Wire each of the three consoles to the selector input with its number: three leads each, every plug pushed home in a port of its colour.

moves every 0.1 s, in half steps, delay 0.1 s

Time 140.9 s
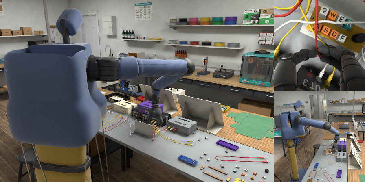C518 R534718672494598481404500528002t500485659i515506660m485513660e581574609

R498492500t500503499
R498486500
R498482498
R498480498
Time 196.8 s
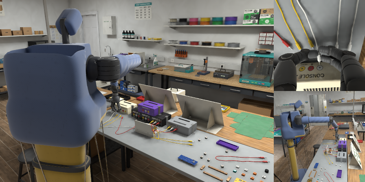C518 R443718757502600501435500576002t500485658i515506660m485514661e496572681

R498498496t500502500i500498499
hold
hold
hold
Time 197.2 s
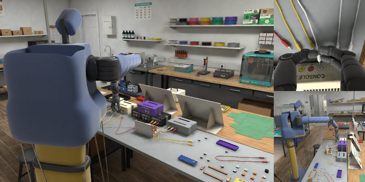C518 R443718757502600502435500576002t500485659i515506660m485514661e496572681

hold
R504498504
R509498509500502500500
R507498509
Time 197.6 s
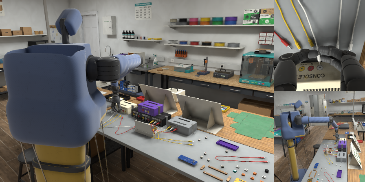C518 R445718759502600502435500576002t500485659i515506660m485514661e496572681

R505496508
R505496506
R504496504
R502498504
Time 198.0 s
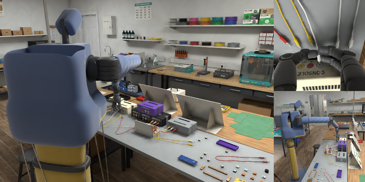C518 R446718760501600502436500576002t500485659i515506660m485514661e495573681

R502498504
hold
R500496500
hold
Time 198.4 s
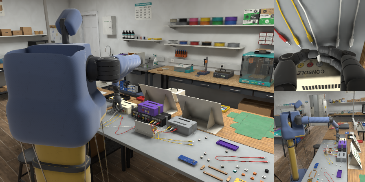C518 R447718761502600502436500576002t500485659i515506661m485514660e495573681

hold
hold
Rt500504498i500497498m500496498
R502498500t500508496i500494497m500493497
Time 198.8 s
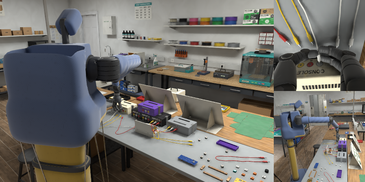C518 R447718761502600502436500576002t500485659i515506660m485514660e495573681

Rt500513493i500490494m500489495
R502496502t500517489i500486491m500485492
R505496506
R509498509m500485492
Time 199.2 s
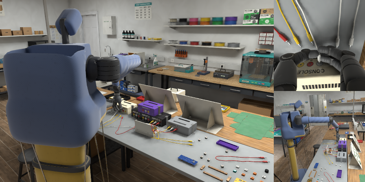C518 R447718762502600502435500576000t500487658i515504660m485513660e495573681

R511498511t500516490
R511496511
R511496509m500485492
hold
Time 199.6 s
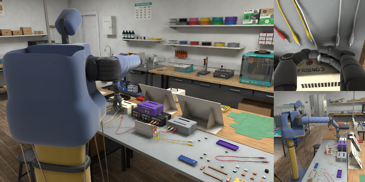C518 R448718762502600502435500576000t500487658i515504660m485513660e494574681

R507498505
R502498502
R502496500500502500500
R500496498
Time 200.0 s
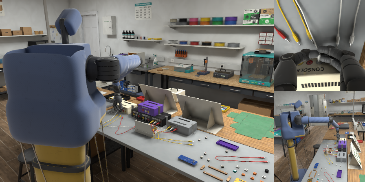C518 R448718763502600502435500576000t500487658i515504660m485513660e495573681

hold
hold
hold
hold
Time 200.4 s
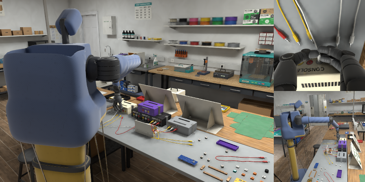C518 R448718763502600502435500576000t500487658i515504660m485513660e495573681

hold
hold
R502498500
R504498500
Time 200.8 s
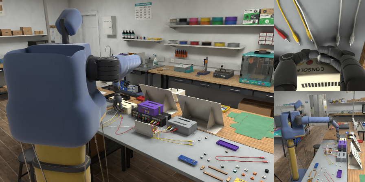C518 R448718763502600502435500576000t500487658i515504660m485513660e495573681

R506498503
R509498507
hold
hold
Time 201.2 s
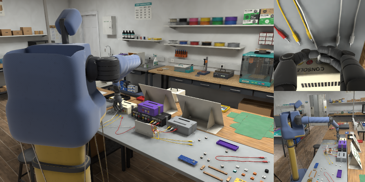C518 R448718763502600502435500576000t500487658i515504660m485513660e495573681

R504498502
R502496500
R502496498
R500496496
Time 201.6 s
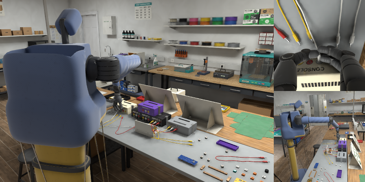C518 R448718763502600503435500576000t500487658i515504660m485513660e495573681

hold
hold
hold
Rm500485492
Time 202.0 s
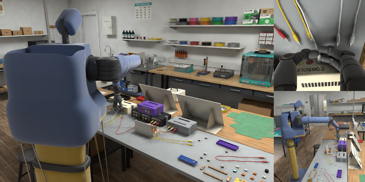C518 R448718763502600502435500576000t500487658i515504660m485513660e495573681

Rt500509494i500495496m500491495
Rt500499498i500507499m500499498
Rt500494501i500513500m500504500
Rt500493501i500514500m500504500
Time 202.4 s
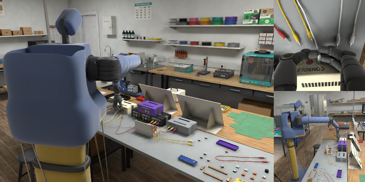C518 R448718762502600502435500576004t500485658i515509659m485515660e495573681

Rt500494501m500504500
Rt500497500i500504500m500504500
Rt500499500
R498496500500496500500t500501500i500499500
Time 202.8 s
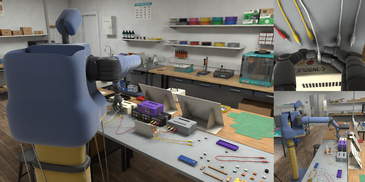C518 R448718762502600502435500576016t500480659i515519660m485518660e495573681

R498496500502482498500
R498496498502476498500e486488503
R498496496500484498500m500499500
hold
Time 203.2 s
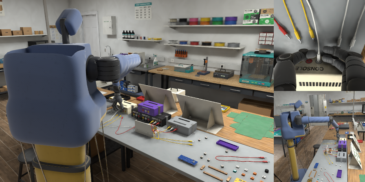C518 R449718762503600503426500567015t500481659i515518660m485520660e494570681

R498496498
Rt500501500i500499500m500498500
Rt500505500i500495500m500495500
Rm500495500
Rt500504500i500495500m500495500
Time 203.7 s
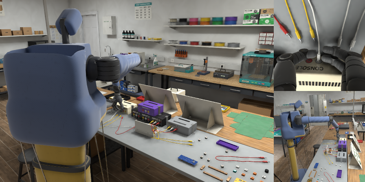C518 R449718762503600503426500567010t500483659i515516660m485516660e494570681

Rt500504500i500495500m500495500
R498496498t500498500i500495500m500499500
Ri500495500m500500499
Rt500501499i500500499m500497499
